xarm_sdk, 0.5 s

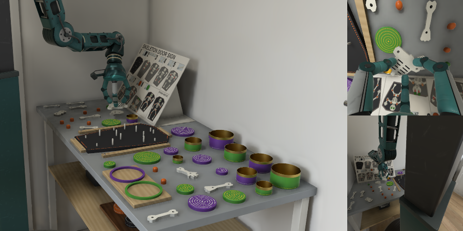R 393 -75 77, 6 -1 -100, 73 68 4, 44, tips 0 -31 152, 25 14 151, -27 15 152. Base. Camera -854 -1375 593, 74 60 -30, 63 -77 4
arm.set_servo_cartesian([392.7, -74.5, 76.8, 178.0, 2.7, 132.8])
arm.set_gripper_position(252)
arm.move_thumb(0.0, -31.0, 151.9)
arm.move_index(24.9, 14.4, 151.4)
arm.move_middle(-26.8, 15.5, 152.0)
base.move(0.0, 0.0, 0.0)

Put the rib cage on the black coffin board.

arm.set_servo_cartesian([356.9, -145.2, 77.1, 164.1, 6.9, 85.0])
arm.set_gripper_position(166)
arm.move_thumb(0.0, -24.8, 150.1)
arm.move_index(16.2, 9.7, 148.0)
arm.move_middle(-17.2, 9.7, 148.8)
